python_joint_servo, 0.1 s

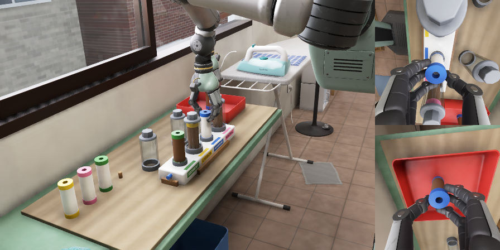R joints 96 35 -124 58 -66 20 -64, 648 -388 930, 0 1 -100, -100 1 0, 26, tips 0 -19 144, 23 21 146, 0 24 147, -23 2 140. L joints 103 -4 -118 86 -64 16 0, 492 -55 959, -3 3 -100, 100 0 -3, 25, tips 0 19 144, 23 -21 146, 0 -24 147, -23 -3 140. Torso joints 806. Base. Camera -43 979 1424, 47 -79 -39, -87 -49 -6
right.servo_j([1.675, 0.607, -2.158, 1.004, -1.149, 0.350, -1.114])
right.gripper.move(0.026)
right.move_thumb(0.000, -0.019, 0.144)
right.move_index(0.023, 0.021, 0.146)
right.move_middle(0.000, 0.024, 0.147)
right.move_ring(-0.023, 0.002, 0.140)
left.servo_j([1.805, -0.063, -2.055, 1.503, -1.117, 0.288, -0.004])
left.gripper.move(0.025)
left.move_thumb(0.000, 0.019, 0.144)
left.move_index(0.023, -0.021, 0.146)
left.move_middle(0.000, -0.024, 0.147)
left.move_ring(-0.023, -0.003, 0.140)
torso.move(0.806)
base.move(0.000, 0.000, 0.000)

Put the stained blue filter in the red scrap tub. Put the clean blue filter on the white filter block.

right.servo_j([1.675, 0.606, -2.159, 1.003, -1.150, 0.352, -1.114])
right.gripper.move(0.011)
right.move_thumb(0.000, 0.008, 0.131)
right.move_index(0.023, -0.002, 0.136)
right.move_middle(0.000, -0.003, 0.136)
right.move_ring(-0.023, 0.003, 0.140)
left.servo_j([1.801, -0.063, -2.058, 1.501, -1.115, 0.286, -0.005])
left.gripper.move(0.010)
left.move_thumb(0.000, -0.007, 0.132)
left.move_index(0.023, 0.002, 0.137)
left.move_middle(0.000, 0.004, 0.135)
left.move_ring(-0.023, -0.002, 0.140)
